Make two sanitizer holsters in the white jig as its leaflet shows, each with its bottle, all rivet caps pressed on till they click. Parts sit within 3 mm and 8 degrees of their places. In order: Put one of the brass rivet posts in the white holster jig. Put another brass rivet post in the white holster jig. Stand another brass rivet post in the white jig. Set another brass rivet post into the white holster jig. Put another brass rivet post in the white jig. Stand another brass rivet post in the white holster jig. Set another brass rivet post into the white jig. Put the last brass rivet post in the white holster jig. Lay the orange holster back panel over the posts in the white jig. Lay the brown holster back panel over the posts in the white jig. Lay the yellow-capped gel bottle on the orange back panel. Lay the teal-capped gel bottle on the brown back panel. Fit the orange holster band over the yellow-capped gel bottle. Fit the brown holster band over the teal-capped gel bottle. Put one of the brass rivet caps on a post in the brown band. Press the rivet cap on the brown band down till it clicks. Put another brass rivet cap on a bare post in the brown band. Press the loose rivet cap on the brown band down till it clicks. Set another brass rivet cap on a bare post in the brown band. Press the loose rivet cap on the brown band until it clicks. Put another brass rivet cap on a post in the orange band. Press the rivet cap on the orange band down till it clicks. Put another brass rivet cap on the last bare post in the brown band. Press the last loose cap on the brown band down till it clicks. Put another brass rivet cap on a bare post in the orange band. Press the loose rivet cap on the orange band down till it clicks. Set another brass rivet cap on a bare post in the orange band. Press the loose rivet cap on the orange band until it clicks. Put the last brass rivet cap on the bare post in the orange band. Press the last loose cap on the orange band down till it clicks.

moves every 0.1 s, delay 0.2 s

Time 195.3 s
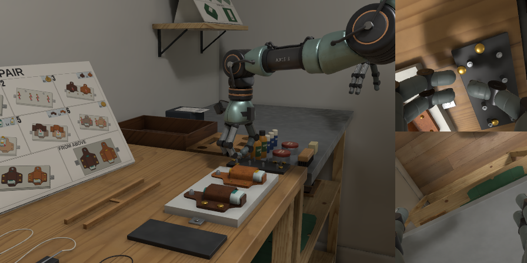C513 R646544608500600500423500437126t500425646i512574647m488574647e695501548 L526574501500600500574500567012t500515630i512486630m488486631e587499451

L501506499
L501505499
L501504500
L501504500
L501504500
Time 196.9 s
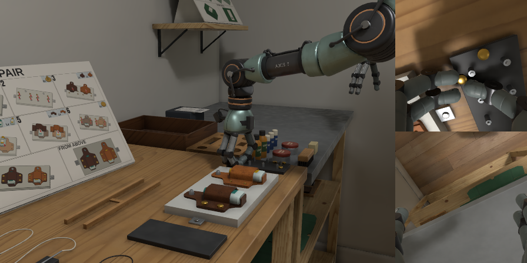C513 R646544608500600500423500437126t500425646i512574647m488574647e695501548 L526580501500600500574500567003t500512630i512490631m488493631e586498454

L501498499i500503499m500501500
L501497499t500498499m500501500
L501491499
L501482499
L501476496500501500500
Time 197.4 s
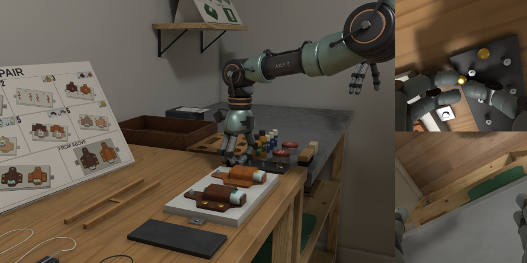C513 R646544608500600500423500437126t500425646i512574647m488574647e695501548 L526580501500600500574500567003t500512629i512489631m488493630e586498454

L500475490500504500500
L500479479500509500500
L500485468500516500500
L500493458500522500500
L499497450500528500500
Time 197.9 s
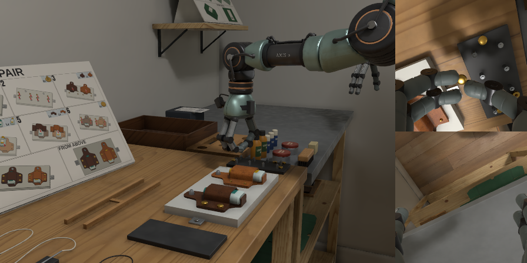C513 R646544608500600500423500437126t500425646i512574647m488574647e695501548 L526570498500600500577500564003t500512629i512489631m488493630e586500445

L499499445500533499500
L499499445500534499500
L499500449500530500500
L500503454500524500500
L500507465500517500500
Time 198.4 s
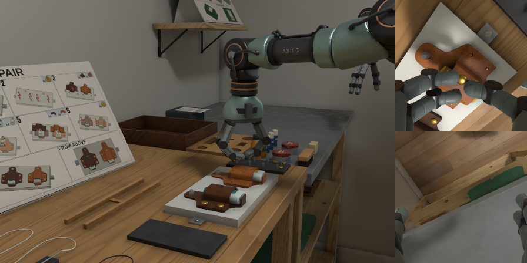C513 R646544608500600500423500437126t500425646i512574647m488574647e695501548 L525568470500600500599500514003t500512629i512489631m488493630e585495419

L501512480500509500500
L501511492500504500500
L501506498
hold
Lt500499500i500504498
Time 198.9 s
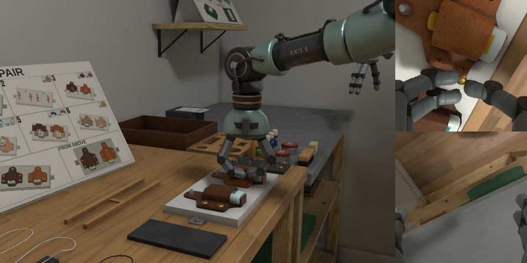C513 R646544608500600500423500437126t500425646i512574647m488574647e695501548 L525572455500600500599500487003t500512629i512489631m488493630e585490408

L502498500
L502499501
L502502503
L502504503
L501504502
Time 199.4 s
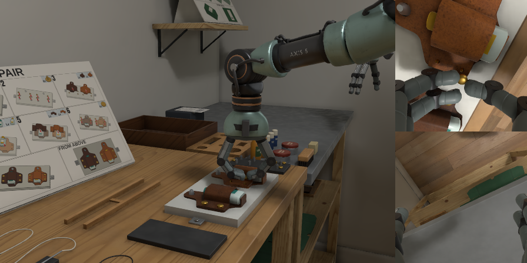C513 R646544608500600500423500437126t500425646i512574647m488574647e695501548 L525573455500600500599500486003t500512630i512490631m488493630e585491409

L501503500
L502503500
L502502499
L501502500
hold
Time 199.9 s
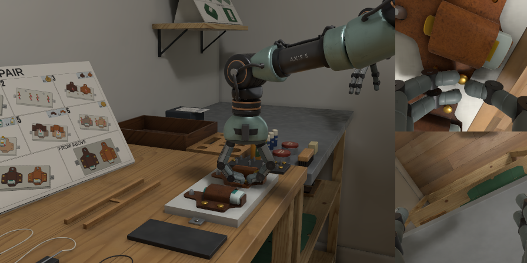C513 R646544608500600500423500437126t500425646i512574647m488574647e695501548 L525575456500600500599500486003t500512630i512490631m488493630e586492411

hold
hold
L501499499i500502499
Lt500500499i500501500
Lt500502500i500498500m500498500
Lt500503500i500497500m500497500
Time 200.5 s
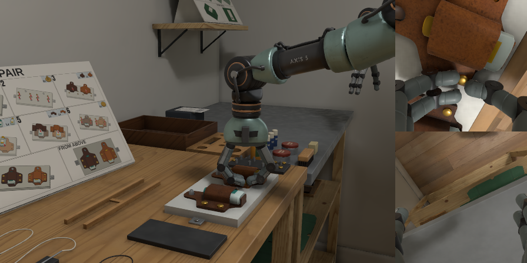C513 R646544608500600500423500437126t500425646i512574647m488574647e695501548 L525576456500600500599500486003t500512630i512490631m488493630e586493411

Lt500504500i500496500m500496500
Lt500502500m500495500
Lm500496501
Lt500499500m500497501
L502496500
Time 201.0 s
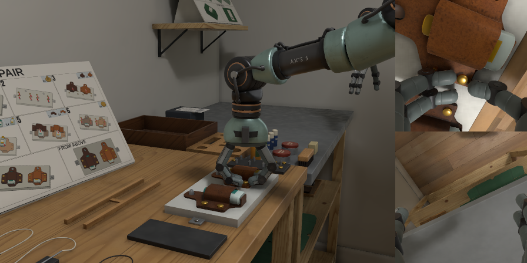C513 R646544608500600500423500437126t500425646i512574647m488574647e695501548 L525576456500600500599500486011t500516630i512487631m488489630e586493411

L502492500
L497490501501500504500m500499500
L490492503501500510500
L485494505502500515500
L484496506503500516500
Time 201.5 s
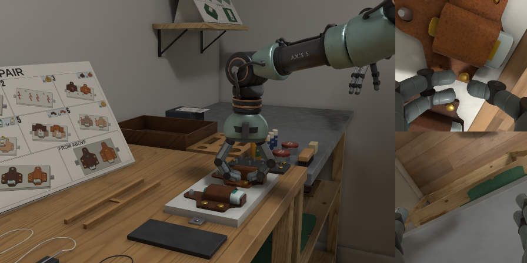C513 R646544608500600500423500437126t500425646i512574647m488574647e695501548 L523574457496600501599504486012t500515630i512486631m488487631e586492410

L487499504502500513500
L495504502
L499509501
L500512500
L500515499
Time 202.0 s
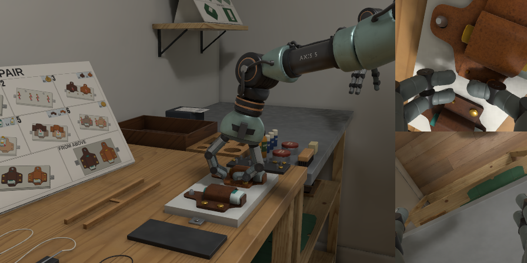C513 R646544608500600500423500437126t500425646i512574647m488574647e695501548 L516574459476597503596524487012t500515630i512486631m488486631e588492408

L500519498
L499520498t500504503
Lt500505505
L498519498t500507506
Lt500508507
